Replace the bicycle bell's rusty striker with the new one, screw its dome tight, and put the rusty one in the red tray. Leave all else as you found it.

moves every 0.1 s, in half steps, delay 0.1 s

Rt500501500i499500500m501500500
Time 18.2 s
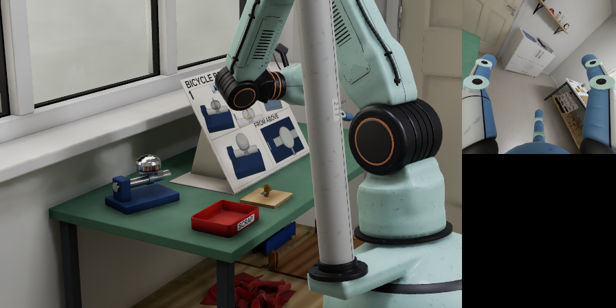C517 R560584669588507547548485413142t500418647i571541647m429541647e537507604

R491500501502500505500t500512500i490494500m510494500
R478502501503500514500
R460506503505498524500t500511499i491495499m509495499
R445508503506498531500t500507499i491495499m509495499
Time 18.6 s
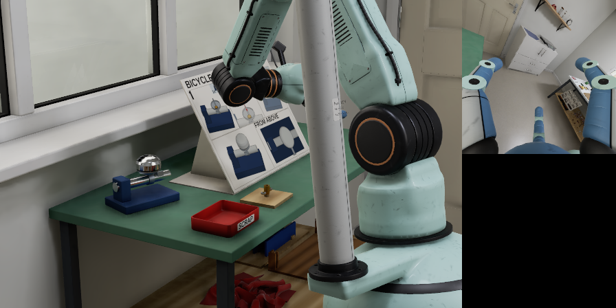C517 R557585669587512547548490413126t500429647i561535647m439535647e537507603

R436508503504500536500t500506500i490495500m510495500
R431510504501500539500t500505500i490494500m510494500
R430510505501500539500t500506500i489494500m511494500
R429510505501500539500t500507500i490494500m510494500
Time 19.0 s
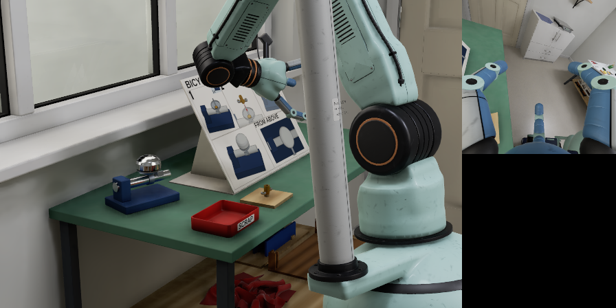C517 R542588670581534548549506413104t500437647i551529647m449529647e537505599

R429510505499500539500t500508500i490494500m510494500
R429510505498500540500t500508500i495497500m505497500
R429510505498502540500t500508500i496497500m504497500
R429510505498502540500t500509500i496498500m504498500
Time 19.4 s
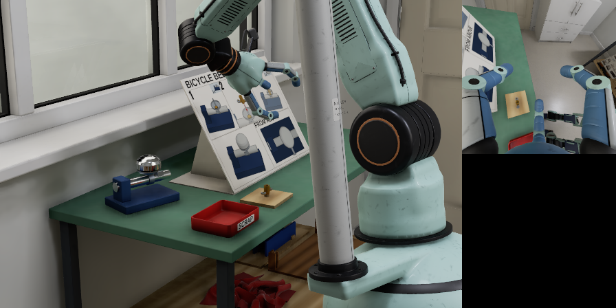C517 R526591671568556548544520413083t500446646i541524647m459524647e538504597

R430510505499502539500t500510500
R430510505497502538500t500503500i494497499m506497499
R430512505496504540500t500511498i484490496m516490496
R430512505496504540500t500504499i495497499m505497499
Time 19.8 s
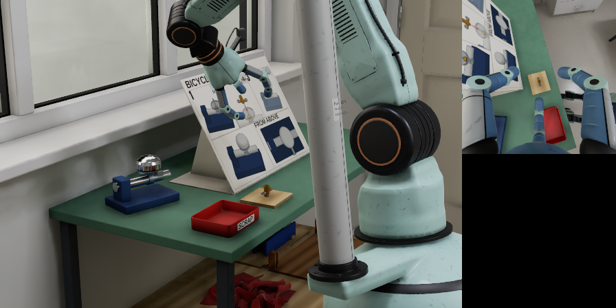C517 R510593672550574545535530411069t500455647i536521646m464521646e537504597

R432512506494504539500t500501500i504502501m496502501
R430512505494506539500
R430512505494506539500
R430512505493504538500
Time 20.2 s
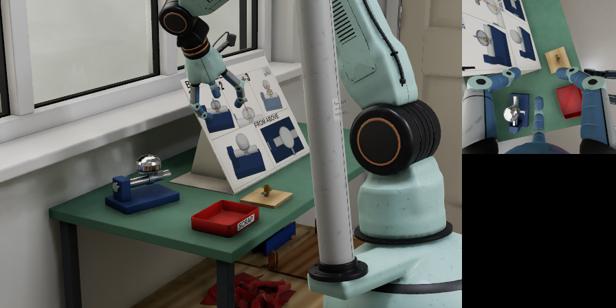C517 R494597673529587541521536409067t500457646i536521646m464521646e537505598

R430512505492506540500
R432512506492506540500
R432514506493506538500
R430514505491506537500
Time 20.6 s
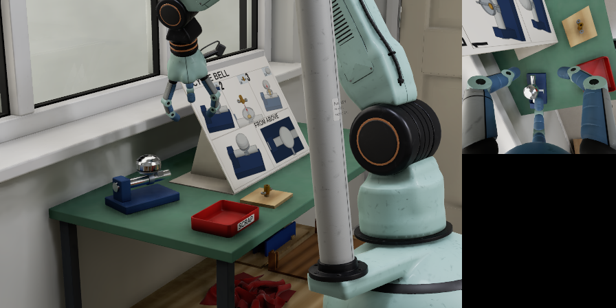C517 R478599674505594535507535406069t500457646i537521647m463521647e535506600

R433514504489508537500
R437514506489510537500
R446512505490516535500
R459510504489522530500
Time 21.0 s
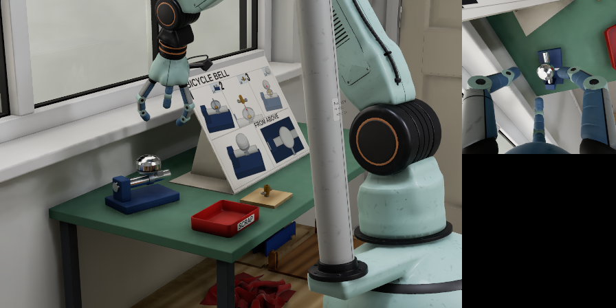C517 R463602675482594529491527404070t500457646i537521647m463521647e533508603

R473508502487536527500
R489504500482554523500
R498500499477572523500
R503500499474588526500
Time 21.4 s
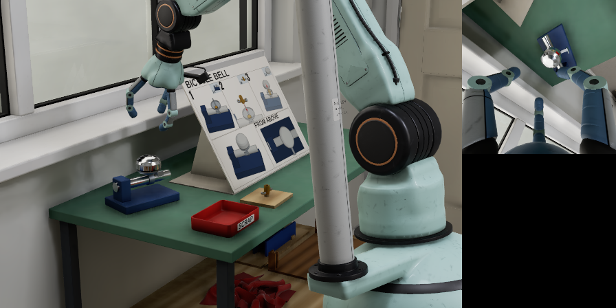C517 R458603675473593526456512411070t500457646i537521647m463521647e532510605

R503500499471598527500
R500500500471600529500
R500500500471602529500
R500500500471602529500
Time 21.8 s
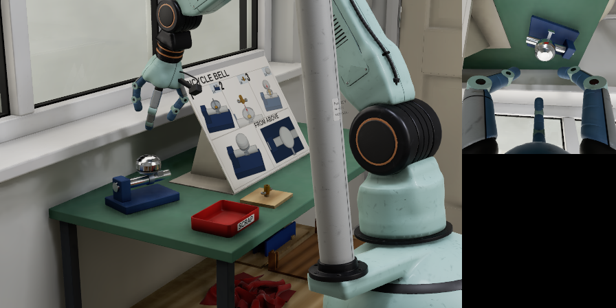C517 R458603675473593526408483464070t500457646i537521647m463521647e532510604

R500500500471600529500
R500500500471600529500
R500500500471602529500
R500500500471600529500
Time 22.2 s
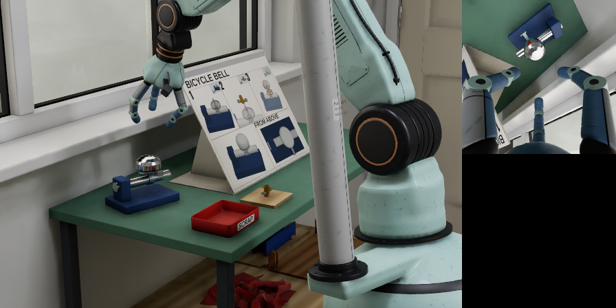C517 R458603675473593526416464541070t500457646i537521647m463521647e532510604

R500500500471600529500
R500500500471600529500
R500500500471602529500
R500500500471600529500
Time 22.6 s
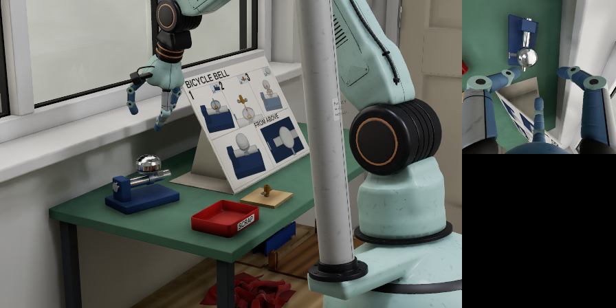C517 R458603675473593526478467592070t500457646i537521647m463521647e532510604

R500500500471600529500
R500500500471602529500
R500500500474592526500
R500500500480574522500
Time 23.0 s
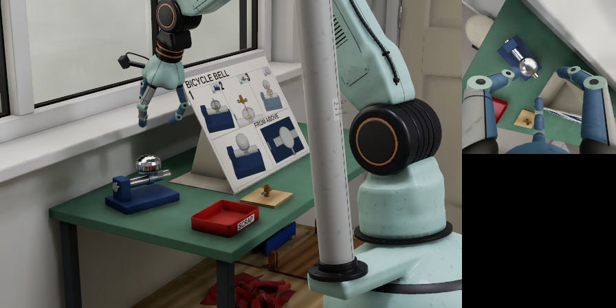C517 R458603675474593526553491585070t500457646i537521647m463521647e532510604

R500500500487548514500
R500500500493520506500
hold
hold
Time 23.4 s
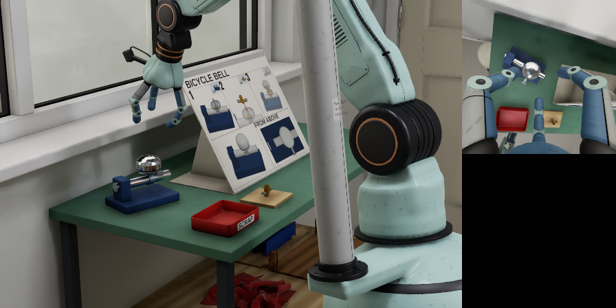C517 R458603675473593526575503566070t500457646i537521647m463521647e532510604

R500502500498504499500
R498506499496508500500
R496510500491516501500
R497514501488524502500
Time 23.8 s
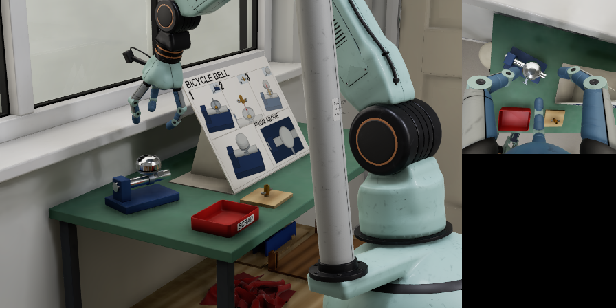C517 R458604675474593525578505562070t500457646i537521647m463521647e532510605

R496518500487530501500
R496518500486532498500
R496518500486532498500
R496518500486532498500
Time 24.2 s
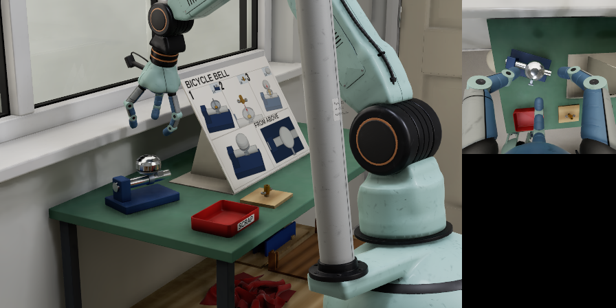C517 R457608675480596520590510542070t500457646i537521647m463521647e529513608

R496518500486532498500
R495518502486532498500
R496518500488532497500
R496518500488532497500
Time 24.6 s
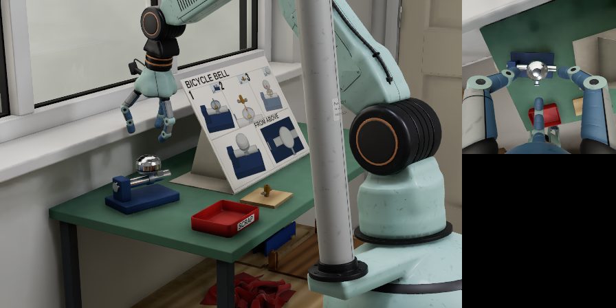C517 R456612675485598514598512518070t500457646i537521647m463521647e525518611

R496518500489534495500
R495518502489534495500
R496518500489532495500
R496520500489532495500
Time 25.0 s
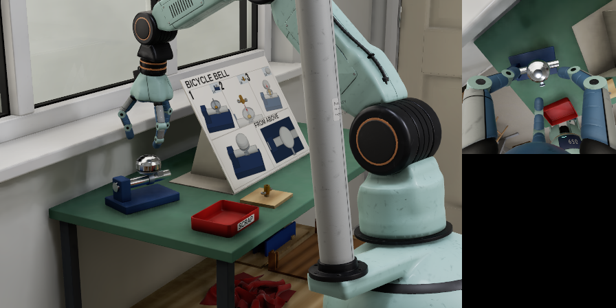C517 R455616675492599509599509492070t500457646i537521647m463521647e521523614

R496522500490534494500
R496526500492534494500
R496532500492532494500
R497538501493528495500
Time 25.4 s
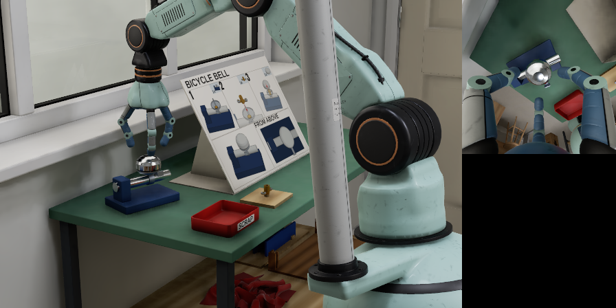C517 R454621675497600503594504467070t500457646i537521647m463521647e517529617

R497542501495516496500
R497538501499506497500
R500528500
R500516500
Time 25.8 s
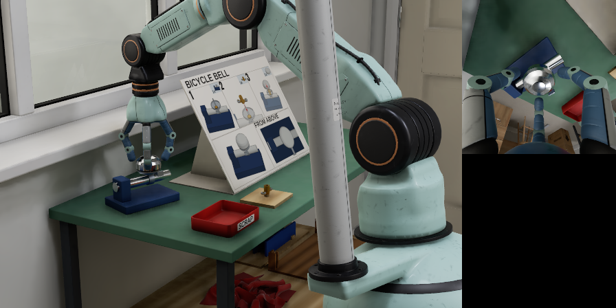C517 R454629675500600500590500457070t500457646i537521647m463521647e514535620

R500508500
hold
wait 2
Rt500504500i496498500m504498500
R500498500500498500500
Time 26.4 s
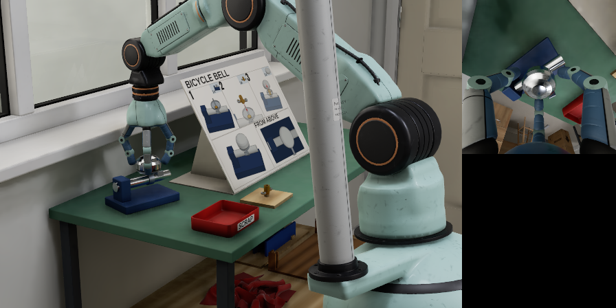C517 R454631675500600500590500457069t500457646i537521647m463521647e513536620

Rt500504500i496498500m504498500
Rt500504500i496497500m504497500
Rt500504500i496497500m504497500
R500500500500498500500t500504500i496497500m504497500
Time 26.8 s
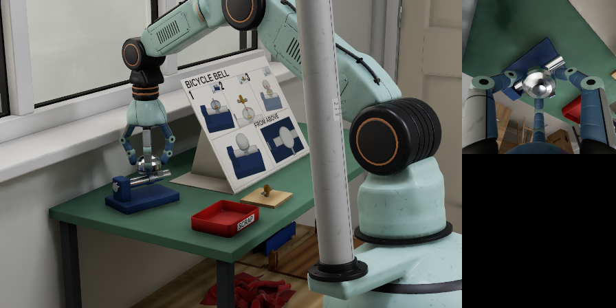C517 R454630675500600500591500458059t500462646i532519647m468519647e513536620

Rt500504500i495498500m505498500
R500500500500494500500t500501500i500501500m501500500
R500500500500482500500t500507498i489494497m510495497
R500500500500464500500t500516495i479487492m521489492
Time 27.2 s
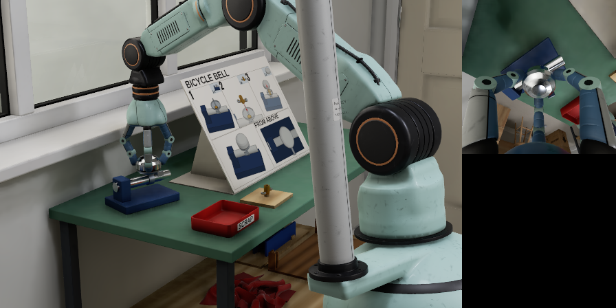C517 R454630675500600500592500461055t500465647i531519647m470517647e513536620

R500500500500434500500t500522492i472482486m528484486
R500500500500408500500i475480487m528487487
R498500499500396500500i478479487m530489487
R498498499500392500500
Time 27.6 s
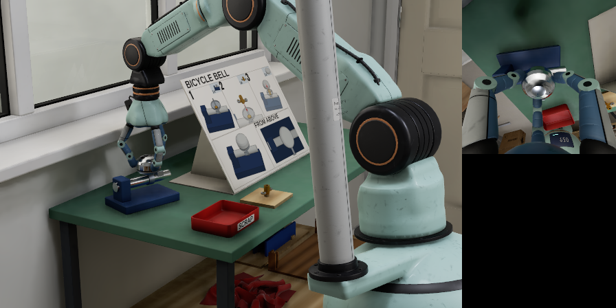C517 R454630676500600500599500514051t500466646i527519646m470514646e513535620

R498498499500390500500i477479487m528488487
R498500499500392500500
R498498499500394500500
R498498499500394500500
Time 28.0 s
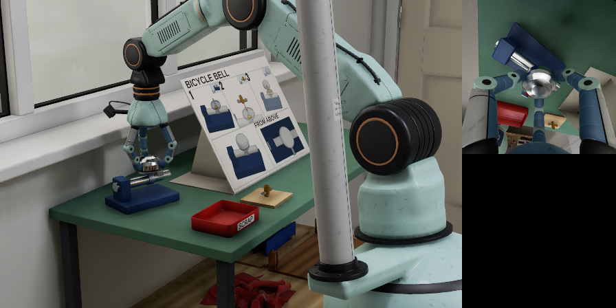C517 R454630675500600500559500581050t500466646i529518646m472516646e513535620

R498498499501392498500
R498498499501392498500
R498500499500392500500
R498498499500394500500
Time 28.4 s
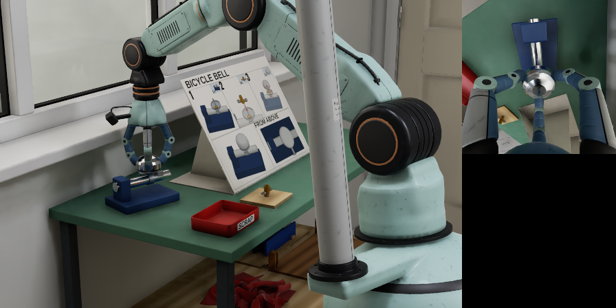C517 R454630676500600500481500598050t500466646i529517646m472516646e513536620

R499498497500394500500
R499500497500392500500m525486488
R499498497501392498500
R499498497503394499500
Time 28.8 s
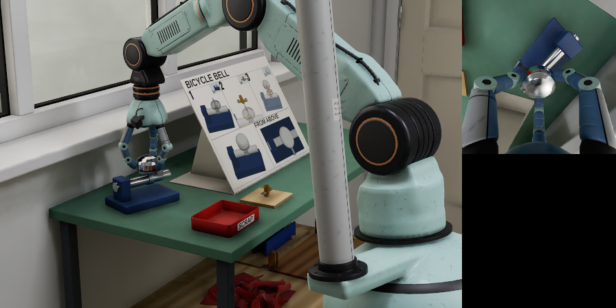C517 R454630676500600500416500555050t500466646i529517646m472516646e513536621

R501500498500394500500
R501498498500394500500
R501498498501394498500
R501498498503394499500
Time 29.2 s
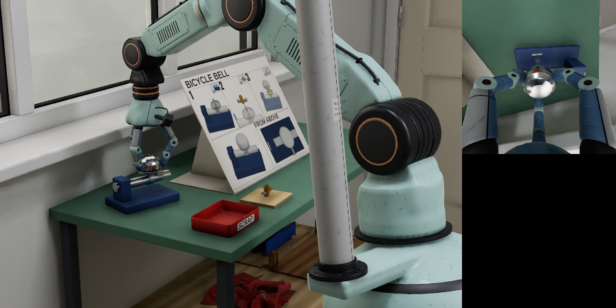C517 R454630676500600500402500478050t500466646i529517646m472516646e513536621

R501498498500394500500i476479487
R503498499500394500500
R503498499500394500500
R503498499500392500500
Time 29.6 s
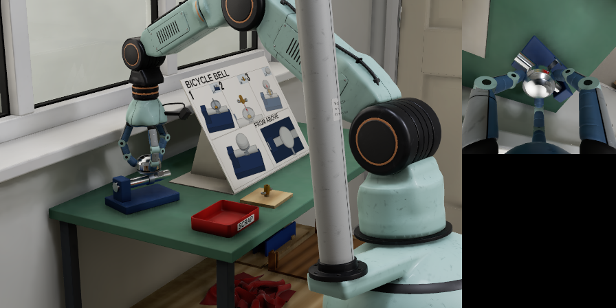C517 R454630675500600500447500415050t500466646i529517646m472516646e513536620

R502498501500392500500
R502496501502396501500
R502496501502412501500
R502496501500432500500
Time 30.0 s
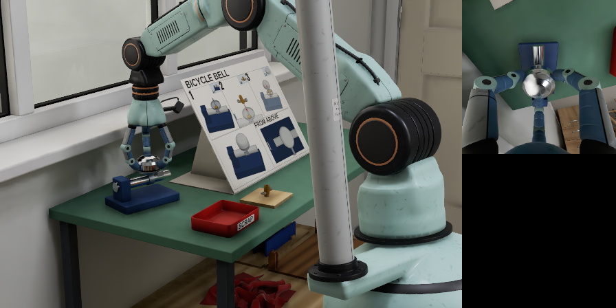C517 R454630675500600500522500403050t500466646i530517646m472516646e513536620

R501494503500460500500
hold
hold
hold
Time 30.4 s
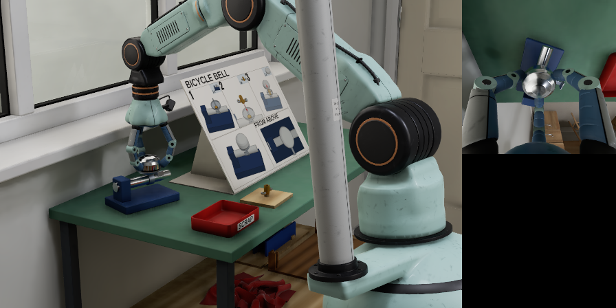C517 R454630675500600500546500411051t500466646i530517646m472516646e513536620

Rt500511497i487489495m513492495
Rt500499500i499500500m501500500
R501492503t500498500i502501500m498501500
R501492503500508500500t500496500i503502500m497502500
R499494502500530500500
R500500500500552500500t500499500
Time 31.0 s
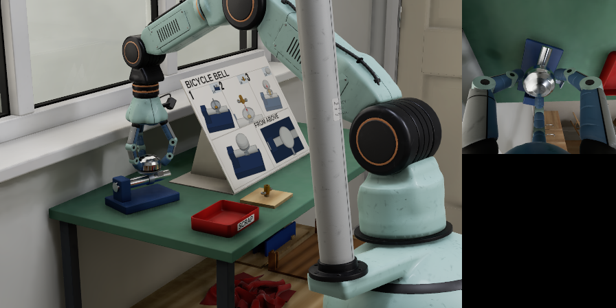C517 R454629675500600500541500409057t500463646i532519647m469519647e513535620

R500502500500576500500i501500500m499500500
R500500500500592500500i501500500m498501500
R500500500499598502500t500499500
R500500500499600502500i501501500m498501500
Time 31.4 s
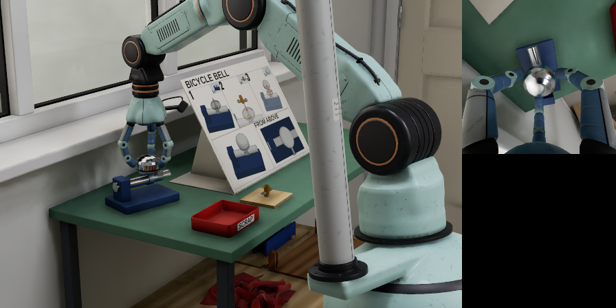C517 R454629676500600500483500402059t500462646i533519647m468519646e513535620

R500500500500600500500
R500500500500600500500m499500500
R500500500500600500500m499500500
R500500500500602500500
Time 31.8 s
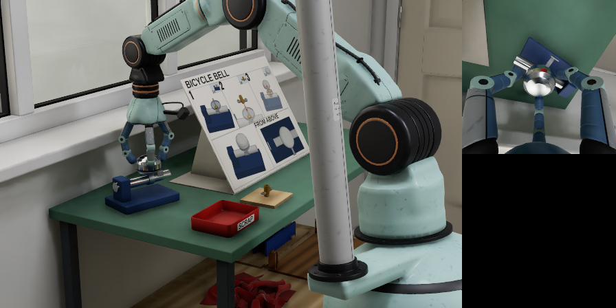C517 R454629675500600500420500440062t500461646i534520647m467520646e514535620

R500500500499602502500
R500500500499600502500
R500500500500600500500t500499500
R500500500498600499500
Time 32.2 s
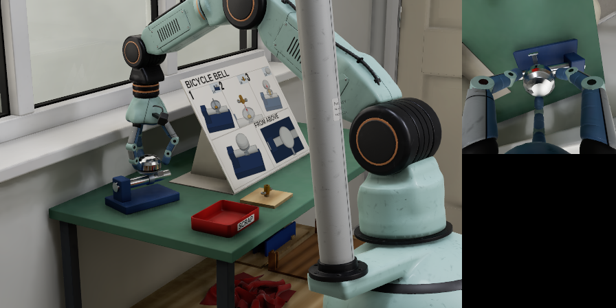C517 R454629676500600500401500512062t500461646i534520647m466520646e514535620

R500500500499600502500
R500500500499602502500
R500500500500600500500
R500500500500600500500
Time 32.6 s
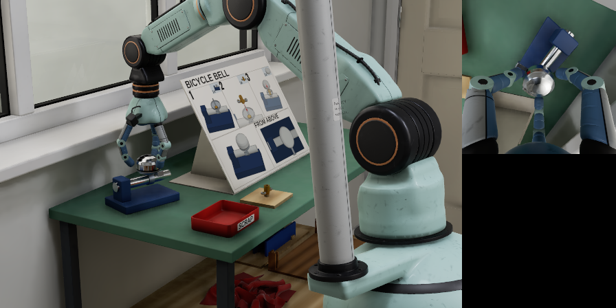C517 R454629675500600500436500577063t500460646i534520647m466520646e514535620

R500500500500598500500
R500500500499598502500
R500500500499600502500
R500500500500602500500
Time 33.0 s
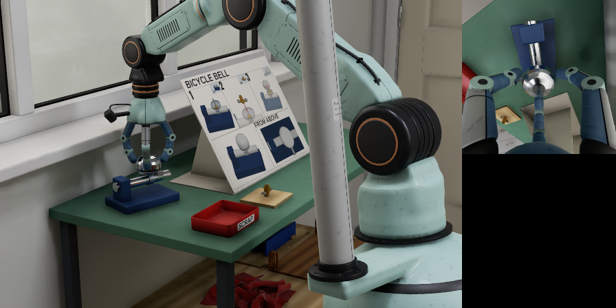C517 R454629675500600500505500600063t500460646i534520647m466520646e513535620

R500502500500600500500
R500504500500596500500
R500504500500584500500
R500504500500566500500
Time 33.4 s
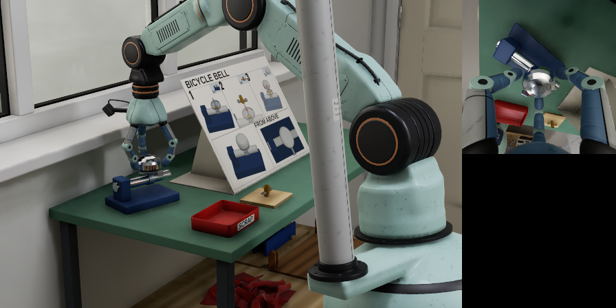C517 R454630676500600500571500571063t500460646i534520647m466520646e513536620

R500502500500538500500
hold
hold
Rt500504500i496497500m504498500
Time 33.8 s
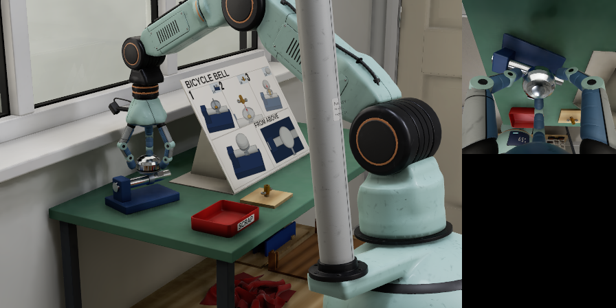C517 R454630676500600500585500552063t500460646i534520647m466520646e513536621

R500500500500498500500
R500500500500496500500t500504500i496497500m504498500
R500500500500494500500t500504500i495498500m500500501
R500500500500494500500t500504500i495498500m499500500
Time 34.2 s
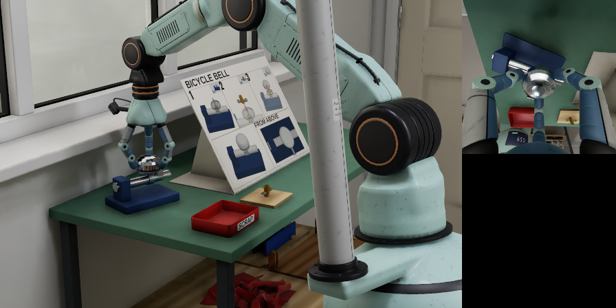C517 R454630676500600500584500554055t500464646i531517647m468518647e513536620

R500500500500488500500t500502500i496498499m504498499
R501500498500466500500t500507498i490493496m513493496
R501500498500442500500t500513496i483489493m520489493
R500500500500418500500t500515495i481488492m521489492
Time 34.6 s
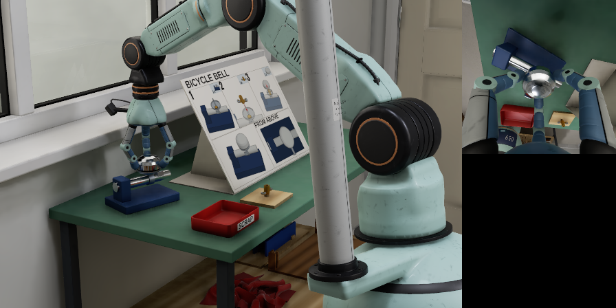C517 R454630676500600500573500568052t500466646i529517647m470517646e513536620

R500498500500400500500
R500498500500394500500
R500498500500392500500
R500498500500392500500
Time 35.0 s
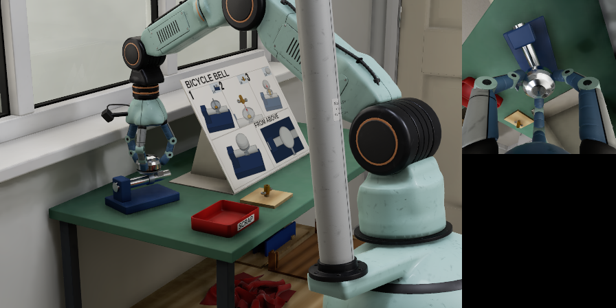C517 R454630675500600500508500600051t500466646i528517646m470517646e513536620

R500498500500392500500
R500498500500392500500
R500498500501390498500
R502498501503392499500
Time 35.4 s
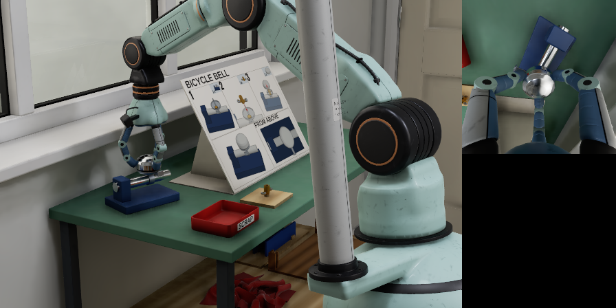C517 R454630675500600500433500574051t500466646i529517646m471517646e513536621

R502498501500392500500
R500498500500392500500
R500498500500392500500
R500498500500392500500
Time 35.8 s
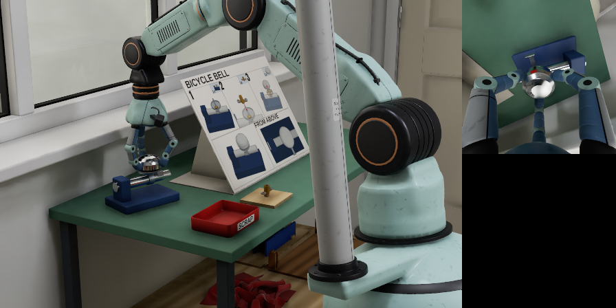C517 R454630675500600500400500502051t500466646i529517646m471517646e513535620

R500498500503390499500
R500498500503392499500i482487492m518489493
R499498502500392500500
R499498502500392500500
